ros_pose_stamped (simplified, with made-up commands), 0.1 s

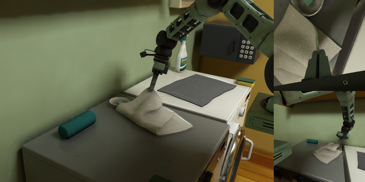R 770 -385 947, 12 27 -96, 45 -87 -19, 3. Camera 234 676 1400, 47 -80 -37, -85 -52 5
pose: {position: {x: 0.7700, y: -0.3852, z: 0.9469}, orientation: {x: -0.963, y: -0.224, z: -0.088, w: 0.121}}
gripper: {position: 0.0025}

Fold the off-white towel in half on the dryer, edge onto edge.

pose: {position: {x: 0.7697, y: -0.3873, z: 0.9420}, orientation: {x: -0.965, y: -0.220, z: -0.085, w: 0.118}}
gripper: {position: 0.0000}
